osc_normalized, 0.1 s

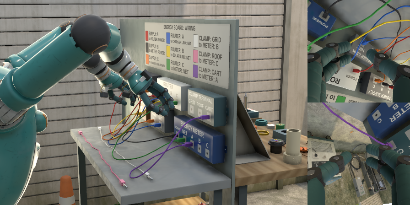R 521 -237 231, 62 -31 -72, 67 69 28, 22, tips 0 -20 146, 12 19 147, -12 19 147. L 501 91 198, 64 21 -74, -57 77 -27, 23, tips 0 21 145, 12 -20 147, -12 -19 147. Base. Camera 27 -1455 510, 34 92 -19, 94 -35 -1

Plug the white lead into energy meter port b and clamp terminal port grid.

[-0.033, -0.051, -0.068, 0.004, 0.003, -0.110, 0.64, 0.000, 0.000, 0.000, 0.000, 0.000, 0.000, 0.000, 0.000, 0.000, -0.017, 0.142, -0.013, 0.003, 0.002, 0.071, 0.63, 0.000, 0.000, 0.000, 0.000, 0.000, 0.000, 0.000, 0.000, 0.000, 0.000, 0.000, 0.000]
